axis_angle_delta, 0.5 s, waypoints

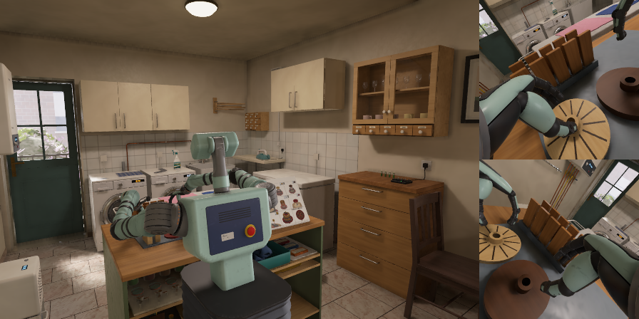R 709 -26 991, 2 28 -96, 92 37 13, 44, tips 12 11 105, 18 67 106, 4 68 105. L 705 144 948, -2 -40 -92, -100 9 -2, 42, tips 12 -12 104, 18 -66 105, 3 -67 105. Base. Camera -913 517 1474, 84 -52 -12, -53 -85 -1

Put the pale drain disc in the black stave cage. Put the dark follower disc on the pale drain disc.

right position: -0.7 2.6 -4.3; rotation: 0.43 0.61 -0.67 15.3; gripper: 4.4; thumb: 0.0 0.0 0.0; index: 0.0 0.0 0.0; middle: 0.0 0.0 0.0
left position: 0.0 0.4 -1.4; rotation: -0.20 0.71 0.67 1.8; gripper: 4.2; thumb: 0.0 0.0 0.0; index: 0.0 0.0 0.0; middle: 0.0 0.0 0.0
